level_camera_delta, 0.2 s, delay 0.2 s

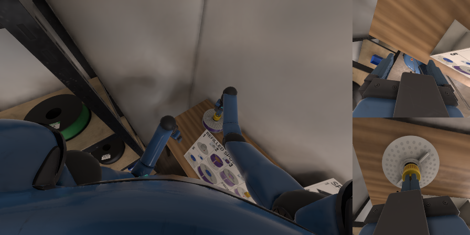R 323 742 501, 0 100 0, 80 0 -60, 5. L -19 709 301, 9 99 12, 80 0 -60, 92. Base. Camera 1728, 0 85 53, 100 0 0

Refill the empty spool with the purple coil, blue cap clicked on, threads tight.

R499513500500500500495 L500500500 B500500500
